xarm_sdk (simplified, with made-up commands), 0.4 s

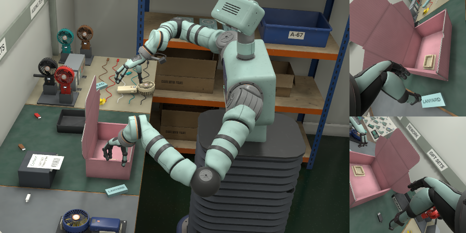R 478 -105 242, 13 6 -99, 91 40 14, 81, tips 13 -10 103, 18 89 104, 3 90 105. L 486 260 121, 2 9 -100, -82 57 3, 52, tips 13 -7 105, 18 -71 105, 3 -71 105. Base. Camera 331 1598 1162, -2 -85 -53, -100 -2 7
right.set_servo_cartesian([478.2, -104.9, 242.4, 171.9, 0.1, 113.6])
right.set_gripper_position(850)
right.move_thumb(12.6, -10.4, 103.3)
right.move_index(17.8, 89.1, 104.2)
right.move_middle(3.4, 89.7, 105.3)
left.set_servo_cartesian([486.1, 259.8, 121.0, 178.3, 4.9, -125.3])
left.set_gripper_position(545)
left.move_thumb(12.8, -7.1, 104.6)
left.move_index(18.1, -71.4, 105.3)
left.move_middle(3.3, -71.3, 105.4)
base.move(0.0, 0.0, 0.0)

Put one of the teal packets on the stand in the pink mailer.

right.set_servo_cartesian([477.9, -104.1, 243.0, 172.0, 0.1, 114.5])
right.move_thumb(12.6, -10.3, 103.3)
right.move_index(17.8, 89.0, 104.3)
right.move_middle(3.4, 89.6, 105.3)
left.set_servo_cartesian([481.8, 278.0, 109.0, 179.0, 1.9, -140.9])
left.set_gripper_position(540)
left.move_thumb(12.9, -7.1, 104.6)
left.move_index(18.1, -71.6, 105.3)
left.move_middle(3.3, -71.1, 105.4)
